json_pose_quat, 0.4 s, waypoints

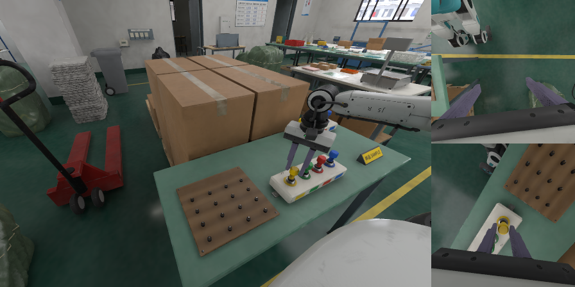R 327 -525 104, 0 0 -100, 96 28 0, 35. L 417 342 281, 0 0 -100, 0 100 0, 128. Base. Camera 141 -50 527, 66 -46 -59, -58 -82 0
{"right": {"position": [0.327, -0.525, 0.104], "rotation": [0.001, 0.601, 0.799, 0.001], "gripper": 0.035}, "left": {"position": [0.417, 0.342, 0.281], "rotation": [0.000, 0.000, 1.000, -0.001], "gripper": 0.128}, "base": [0.000, 0.000, 0.000]}

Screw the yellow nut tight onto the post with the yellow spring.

{"right": {"position": [0.327, -0.525, 0.103], "rotation": [0.000, 0.255, 0.967, 0.002], "gripper": 0.023}}
